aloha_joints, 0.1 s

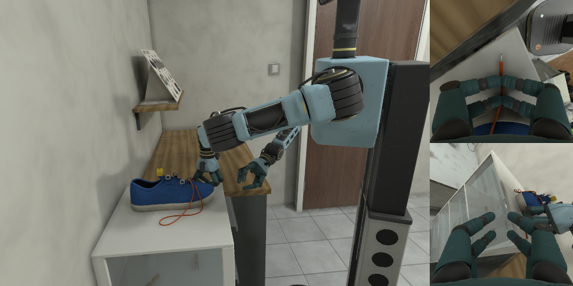R joints 25 54 -82 110 26 8 45, 356 -16 9, 36 88 -31, 63 2 78, 19, tips 19 -18 131, 19 18 131, -19 18 131, -19 -18 131. L joints 72 14 -98 74 -106 77 -123, 488 46 -4, 1 7 -100, -99 12 0, 0, tips 19 6 109, 19 -7 109, -19 -6 111, -19 6 111. Torso joints 787. Base. Camera 112 880 500, 36 -88 -33, -93 -36 -5
[1.259, 0.252, -1.707, 1.295, -1.851, 1.344, -2.154, 0.00, 0.019, 0.006, 0.109, 0.019, -0.007, 0.109, -0.019, -0.006, 0.111, -0.019, 0.006, 0.111, 0.445, 0.949, -1.423, 1.921, 0.450, 0.144, 0.782, 0.17, 0.019, -0.018, 0.131, 0.019, 0.018, 0.131, -0.019, 0.018, 0.131, -0.019, -0.018, 0.131, 0.787, 0.000, 0.000, 0.000]

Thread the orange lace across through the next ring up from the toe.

[1.260, 0.251, -1.707, 1.295, -1.851, 1.346, -2.153, 0.00, 0.019, 0.003, 0.107, 0.019, -0.002, 0.106, -0.019, -0.001, 0.106, -0.019, 0.001, 0.106, 0.444, 0.950, -1.423, 1.922, 0.450, 0.144, 0.781, 0.17, 0.019, -0.017, 0.131, 0.019, 0.017, 0.132, -0.019, 0.017, 0.132, -0.019, -0.017, 0.132, 0.787, 0.000, 0.000, 0.000]
